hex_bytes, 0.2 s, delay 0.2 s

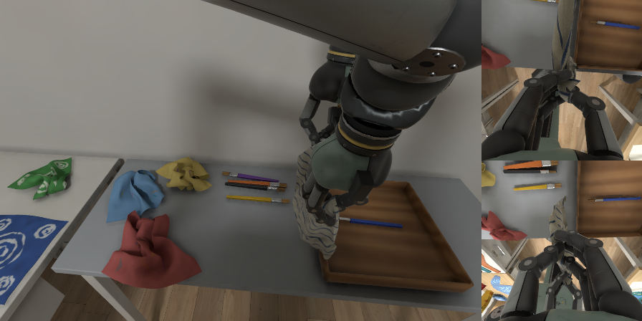R 156 277 381, -11 98 -16, 99 9 -10, 0, tips 0 -4 145, 23 -2 144, 0 10 149, -23 -5 144. L 136 300 235, 0 99 13, 99 1 -10, 0, tips 0 4 144, 23 6 144, 0 -11 150, -23 5 144. Base. Camera 551, 0 65 76, 100 0 0

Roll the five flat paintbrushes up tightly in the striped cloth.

80B80684B7E5802804FFF8008008008008008008008008008008008007F7800853800800800FFF800800800800800800800800800800800800800800800
